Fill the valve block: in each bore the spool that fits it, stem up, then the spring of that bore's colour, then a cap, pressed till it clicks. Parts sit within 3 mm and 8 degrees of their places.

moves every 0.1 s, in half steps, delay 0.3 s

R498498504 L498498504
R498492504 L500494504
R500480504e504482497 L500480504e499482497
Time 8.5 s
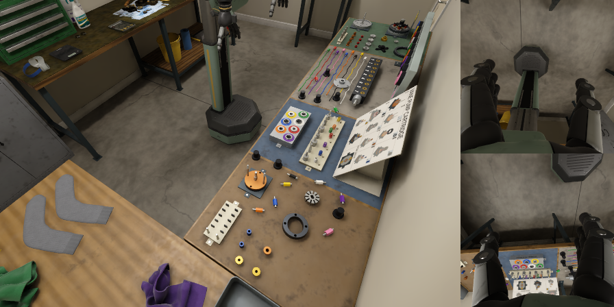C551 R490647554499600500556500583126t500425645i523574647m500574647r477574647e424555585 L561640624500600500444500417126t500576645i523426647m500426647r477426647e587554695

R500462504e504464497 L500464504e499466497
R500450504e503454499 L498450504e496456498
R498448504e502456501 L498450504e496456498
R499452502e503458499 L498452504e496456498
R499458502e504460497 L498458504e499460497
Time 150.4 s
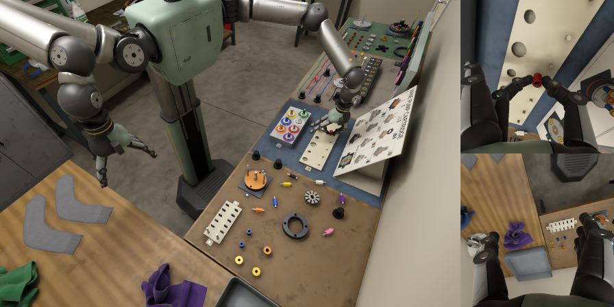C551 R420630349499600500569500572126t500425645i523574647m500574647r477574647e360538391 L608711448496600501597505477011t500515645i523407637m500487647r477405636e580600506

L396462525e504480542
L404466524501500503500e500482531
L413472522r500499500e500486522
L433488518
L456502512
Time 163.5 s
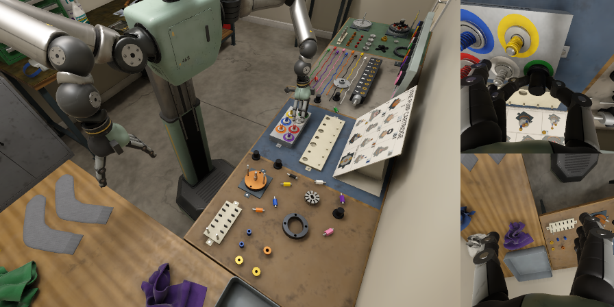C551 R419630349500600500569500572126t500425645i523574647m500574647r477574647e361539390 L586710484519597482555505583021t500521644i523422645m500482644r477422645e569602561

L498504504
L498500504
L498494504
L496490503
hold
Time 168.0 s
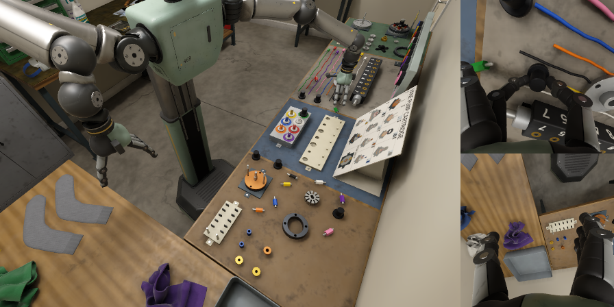C551 R420630349499600500569500572126t500425645i523574647m500574647r477574647e361539391 L643719524499600495523505597023t500522645i523400632m500481647r477399631e577612537

L497496501t500493497i500505504m500512495r500506505
L497492501t500492498i500507505m500512496r500508506
L497476501t500492498i500505504r500506504e504480506
L495460497500498500500i500503502r500504503
L485440490500494500500
L472426480500492500500
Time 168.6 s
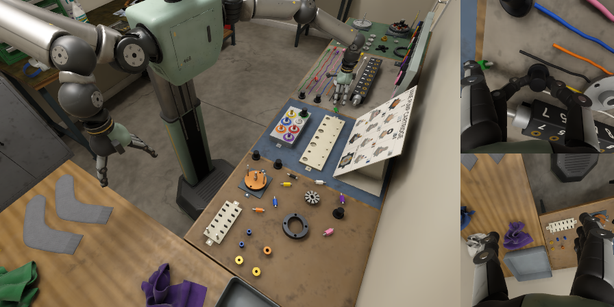C551 R421630349499600500569501572126t500425645i523574647m500574647r477574647e361539391 L643715524499600495523505597021t500521645i523411640m500483646r477411640e577610538

L451428463500490500500i500502501r500499499
L434440449500490500500i500503502
L425456440500490500500
L420472436499488502500i500504502r500502501
L417484432499488502500i500502501r500504502
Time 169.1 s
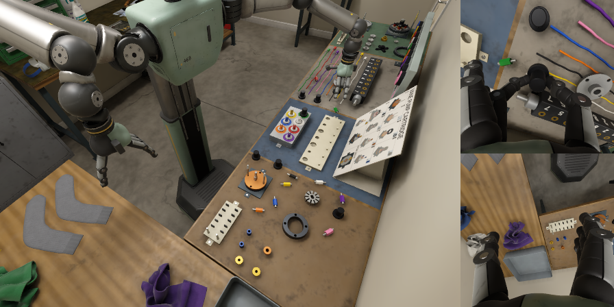C551 R420630350499600500569500572126t500425645i523574647m500574647r477574647e361539390 L632699515501600495514505599021t500521645i523412641m500482646r477412640e574599553

L416490432499490502500
L416492434500490500500i500502501r500504502e504494497
L416492434500490500500r500504502
L415492433499488502500r500504502
L416494436499488502500i500502501r500504502
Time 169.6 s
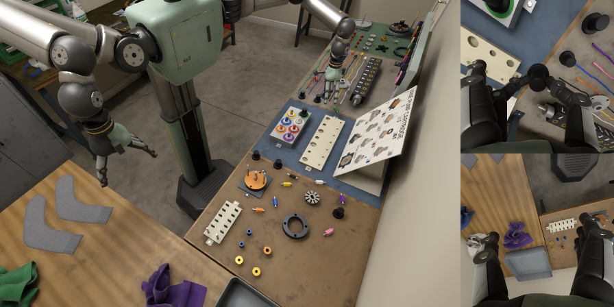C551 R421630349499600500569500572126t500425645i523574647m500574647r477574647e361538390 L612696499501600495505505600021t500521645i523415642m500482646r477415642e571598558

L418494435500490500500
L419494433500490500500i500502501r500503501
L423494440499490502500e518502455
L430498448499490502500e516500459
L450508462500492500500
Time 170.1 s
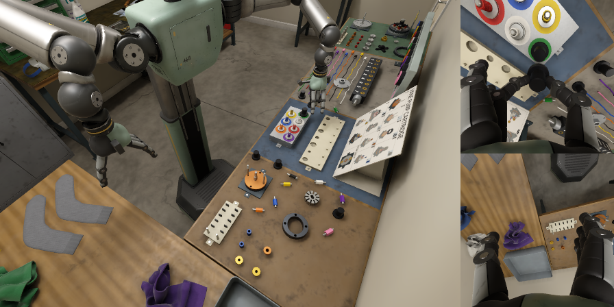C551 R420630349499600500569500572126t500425645i523574647m500574647r477574647e361538390 L590694480501600495495505600021t500521645i523418644m500482646r477420644e574599551

L469514476500494500500
L485510490
hold
hold
hold
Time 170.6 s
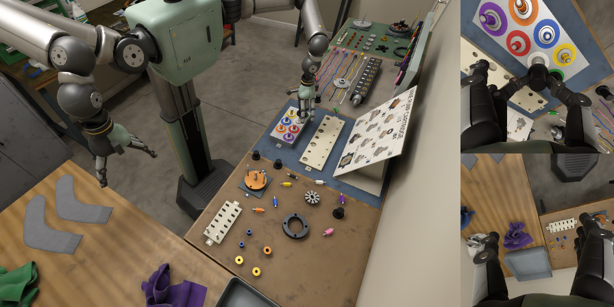C551 R420630349499600500569500572126t500425645i523574647m500574647r477574647e361539391 L578696471501600496488505599021t500521645i523419644m500482646r477422645e577600543

hold
hold
L499500502
L500500504
hold
hold
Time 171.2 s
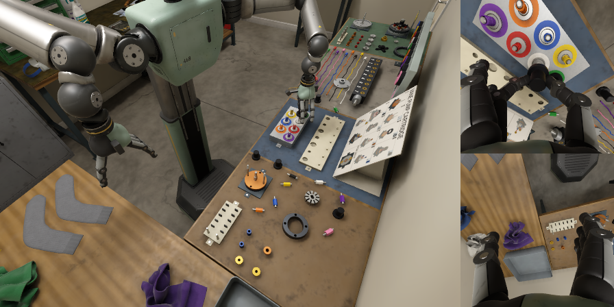C551 R420630349499600500569500572126t500425645i523574647m500574647r477574647e361539391 L578696471501600495488505599021t500521645i523419644m500482646r477422645e577600543

hold
L500512500499500502500
L498524499
L498528499
L500530500
L499528502
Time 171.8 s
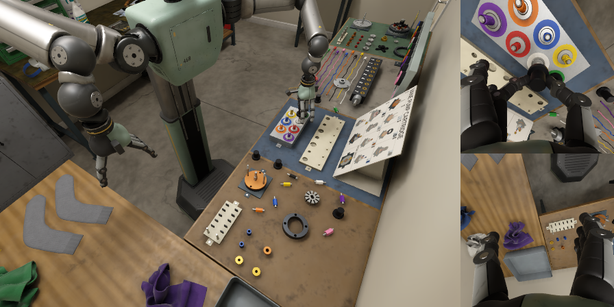C551 R420630349499600500569500572126t500425645i523574647m500574647r477574647e361539391 L578699471500600495488505599021t500521645i523419644m500482646r477422645e577601543

L499524502
L499518502
L499512502
L499510502
L497510501
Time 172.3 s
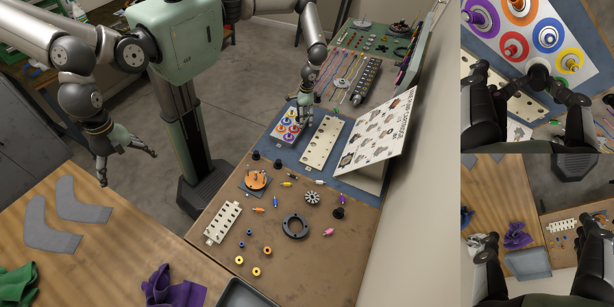C551 R420630349499600500569500572126t500425645i523574647m500574647r477574647e361539391 L578707471500600495488505599021t500521645i523419644m500482646r477422645e577604541

L497510501
L499512502
L499518502
L498524504
L498526504
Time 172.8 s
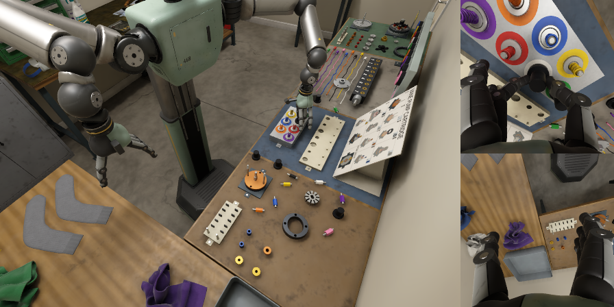C551 R420630349499600500569500572126t500425645i523574647m500574647r477574647e361539391 L578709471500600495488505599020t500521645i523419644m500483646r477422645e577605541

L498530504
L498534504
hold
L497524505
L497512505e501496498
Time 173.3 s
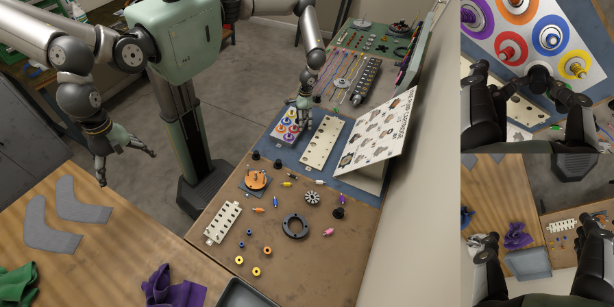C551 R420630349500600500569500572126t500425645i523574647m500574647r477574647e361539390 L578710471501600495488505599020t500522644i523419644m500483645r477422645e577606540

L498504504e501494498
L498498504
L498494504
L498490504
hold
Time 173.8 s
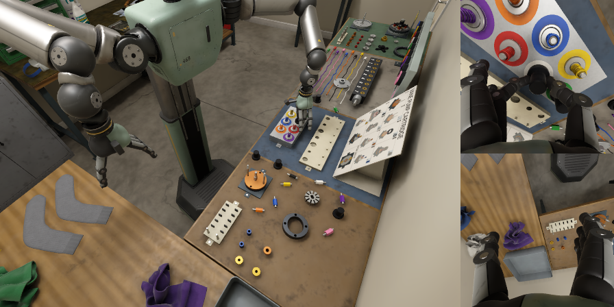C551 R421630349499600500569500572126t500425645i523574647m500574647r477574647e361539390 L578710471500600495488505599021t500522645i523419644m500483646r477422645e577605540

hold
L497494501
hold
L497492501t500494498i500501500m500509497
L497476501t500498499m500503499
L497456501t500501500i500499500m500499500
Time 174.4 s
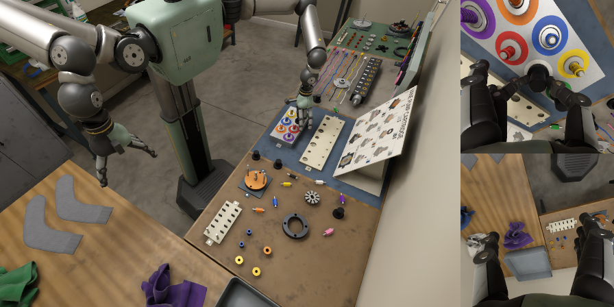C551 R421630349499600500569500572126t500425645i523574647m500574647r477574647e360538391 L578709471500600495488505599021t500521645i523419644m500482647r477422645e577605541

L493444492i500499500
L485440477t500501500m500499500
L471454455t500503500i500493496m500496500r500491495
L462472432t500506500i500486491m500493500r500484491
L455496420t500505500i500485490r500483490e515504411
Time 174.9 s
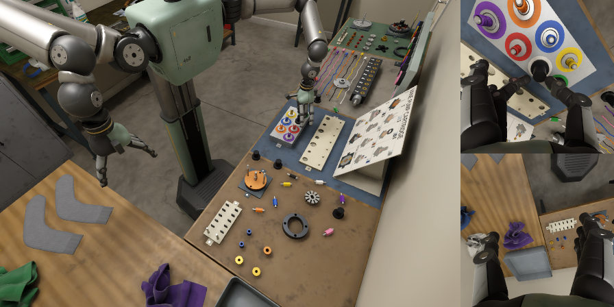C551 R420630350499600500569500572126t500425645i523574647m500574647r477574647e361538391 L576697467500600495488505599023t500522645i523418644m500481647r477422645e578601541

L452512416i500487490r500485490e510508402
L450522415i500491493r500490492e504516402
L449526417i500494495r500493494e497522403
L449528417i500496497e491522402
L449528417
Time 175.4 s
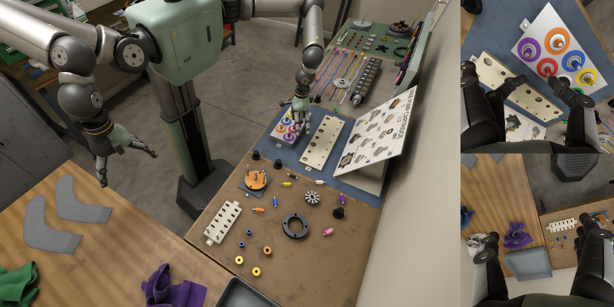C551 R420630349499600500569500572126t500425645i523574647m500574647r477574647e361539391 L563698445500600495488504599035t500527645i523400631m500475647r477401632e580603518

L452526416498502499500
L453526419r500499499
L455526424498500499500
L459522429
L466518443
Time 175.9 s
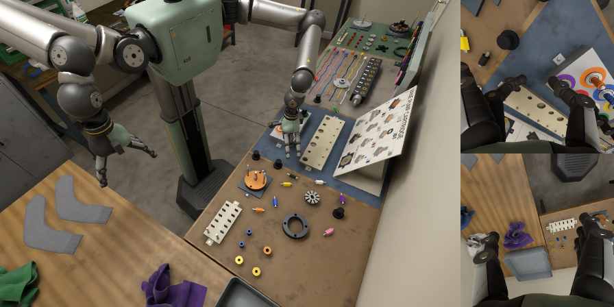C551 R420630349499600500569500572126t500425645i523574647m500574647r477574647e361539391 L551705424500600495489505599035t500528645i523398630m500475647r477398629e575609492

L475514461e476506455
L487506480
L496500496
hold
hold
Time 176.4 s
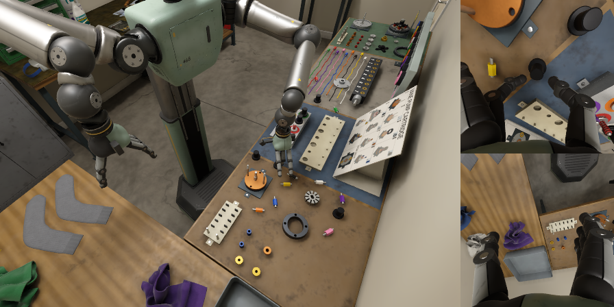C551 R420630349499600500569500572126t500425645i523574647m500574647r477574647e360538391 L543710410500600495489505599035t500528645i523398629m500475647r477398629e568612477

hold
hold
L503514504
L504528506t500498500m500502500
L502534505t500496499m500505499r500501501
